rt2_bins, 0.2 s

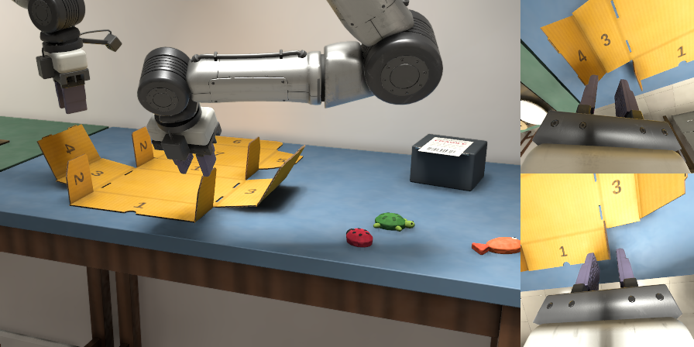R 239 -97 104, 55 0 -83, 1 -100 0, 30. L 340 203 160, 13 0 -99, -62 -78 -9, 30. Base. Camera -712 -551 413, 90 33 -30, 34 -94 0

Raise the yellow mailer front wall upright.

0 124 130 125 129 125 128 175 121 113 126 133 124 102 174 128 128 128
